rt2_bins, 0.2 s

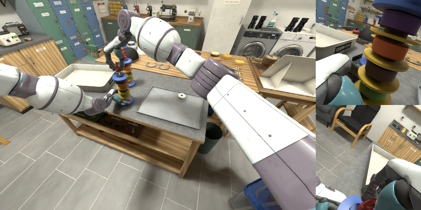R 864 209 275, 1 -2 -100, 30 95 -1, 22, tips 21 34 153, 34 77 155, 9 75 154. L 858 208 36, 38 -67 -64, -91 -41 -12, 86, tips 29 -6 153, 30 -110 155, 10 -114 153. Base. Head -2 45. Camera 203 -4 601, 71 -3 -70, -4 -100 0

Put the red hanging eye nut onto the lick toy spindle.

0 127 129 121 128 128 128 240 128 128 128 128 128 128 128 128 128 128 128 128 128 128 128 74 128 128 128 128 128 128 128 128 128 128 128 128 128 128
